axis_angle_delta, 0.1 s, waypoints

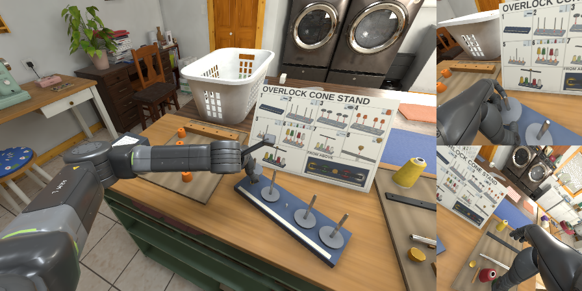R 469 -315 1114, 0 0 -100, 100 0 0, 96, tips 15 -12 123, 21 106 124, 4 106 125, -13 107 122, -28 104 102. L 541 126 886, 24 -41 -88, -87 -50 0, 34, tips 15 -13 110, 15 -80 111, 6 -44 66, -10 -42 58, -22 -41 52. Base. Head 25 35. Camera 118 37 1337, 69 35 -63, 43 -90 -4

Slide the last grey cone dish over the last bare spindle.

right position: 0.1 0.0 0.0; rotation: -0.18 0.98 0.08 0.2
left position: -0.1 0.1 -1.8; gripper: 1.9; thumb: 0.1 -0.4 0.0; index: 0.1 0.4 -0.1; middle: 0.0 0.0 0.0; ring: 0.0 0.1 0.1; little: 0.0 0.0 0.0
base: 0.0 0.0 0.0
head: -0.4 0.0
